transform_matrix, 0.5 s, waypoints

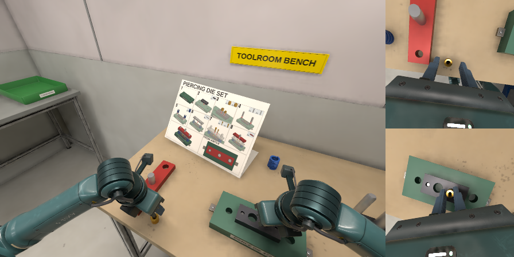R 394 -126 928, 36 9 -93, 25 -97 0, 18. L 361 193 923, 31 -10 -95, -30 -95 1, 47. Base. Camera 116 19 1388, 80 18 -57, 22 -98 0
right matrix: 0.899 0.254 0.356 0.394 0.238 -0.967 0.089 -0.126 0.367 0.004 -0.930 0.928; gripper: 0.018
left matrix: 0.902 -0.301 0.309 0.361 -0.282 -0.954 -0.103 0.193 0.325 0.006 -0.946 0.923; gripper: 0.047
base: 0.000 0.000 0.000

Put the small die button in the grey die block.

right matrix: 0.899 0.253 0.357 0.394 0.237 -0.967 0.088 -0.127 0.368 0.005 -0.930 0.921; gripper: 0.001
